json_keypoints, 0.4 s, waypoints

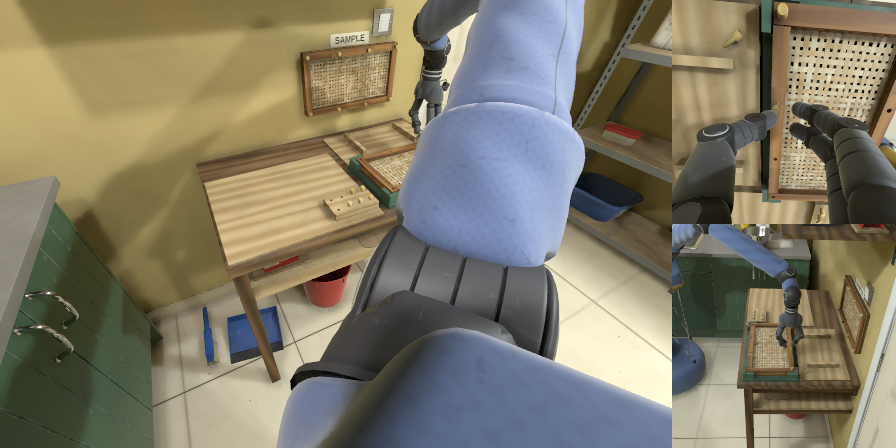R 282 -1133 109, -1 0 -100, -81 59 1, 17, tips 0 -21 176, 15 19 178, -15 19 178. Base. Head -63 42. Camera 90 -85 582, 34 -66 -67, -89 -45 0
{"arm": {"points": [283.3, -1133.4, 228.8, 296.9, -1144.0, 108.6, 267.2, -1122.3, 108.9], "thumb": [0.0, -20.5, 176.3], "index": [15.2, 19.2, 178.0], "middle": [-15.2, 18.6, 177.7]}, "base": [0.0, 0.0, 0.000], "head": [-1.098, 0.729]}

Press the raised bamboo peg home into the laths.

{"arm": {"points": [272.1, -1129.5, 216.9, 286.0, -1139.9, 96.8, 256.4, -1118.2, 97.1], "thumb": [0.0, -20.4, 177.3], "index": [15.2, 19.6, 178.1], "middle": [-15.2, 18.7, 177.6]}, "head": [-1.089, 0.729]}
